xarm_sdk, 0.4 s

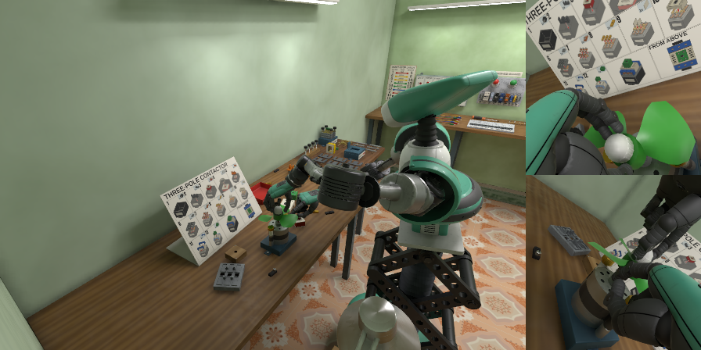R 429 117 899, 30 29 -91, 63 66 42, 0, tips 33 78 94, 29 110 121, 5 40 64, -10 37 58, -22 37 55. L 495 182 971, 0 0 -100, -96 -28 0, 35, tips 15 -22 124, 24 -72 126, 6 -72 125, -10 -41 63, -22 -39 58. Base. Camera 112 1028 1578, 42 -79 -44, -89 -45 -4
right.set_servo_cartesian([428.7, 117.1, 899.3, 155.1, 0.8, 135.9])
right.set_gripper_position(0)
right.move_thumb(33.2, 78.2, 94.3)
right.move_index(28.7, 110.2, 121.0)
right.move_middle(5.4, 40.0, 64.1)
right.move_ring(-9.8, 37.4, 58.3)
right.move_little(-22.1, 37.2, 54.6)
left.set_servo_cartesian([494.9, 181.6, 971.1, -179.9, -0.3, -73.6])
left.set_gripper_position(310)
left.move_thumb(14.6, -21.7, 124.1)
left.move_index(24.0, -71.9, 125.8)
left.move_middle(6.3, -71.6, 125.1)
left.move_ring(-10.2, -41.1, 62.7)
left.move_little(-21.6, -39.0, 57.5)
base.move(0.0, 0.0, 0.0)

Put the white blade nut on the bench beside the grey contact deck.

right.set_servo_cartesian([428.9, 116.8, 899.3, 155.2, 0.9, 135.9])
right.move_thumb(33.1, 78.3, 94.1)
right.move_index(28.8, 110.3, 120.9)
right.move_middle(5.3, 40.0, 64.3)
right.move_ring(-9.8, 37.2, 58.2)
right.move_little(-22.0, 37.2, 54.5)
left.set_servo_cartesian([495.2, 181.8, 971.5, -179.6, -0.3, -118.3])
left.move_thumb(14.6, -22.0, 123.9)
left.move_index(24.0, -71.8, 125.8)
left.move_middle(6.3, -71.5, 125.1)
left.move_ring(-10.2, -41.1, 64.7)
left.move_little(-20.7, -38.8, 59.3)
base.move(0.0, -0.1, 0.0)
